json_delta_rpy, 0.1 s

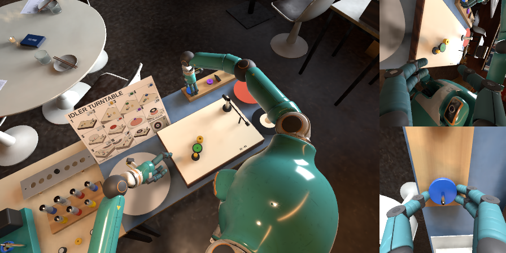R 598 -418 43, -1 -1 -100, -89 45 1, 48, tips 0 -33 145, 12 33 147, -12 30 147. L 390 64 246, -13 -75 -64, -11 -64 76, 58, tips 0 39 146, 12 -37 147, -12 -37 147. Base. Camera 115 251 1063, 30 -40 -87, -84 -54 -4

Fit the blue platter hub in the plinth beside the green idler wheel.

{"right": {"position": {"x": 0.0, "y": 0.0, "z": 5.2}, "grip": 0.26}}
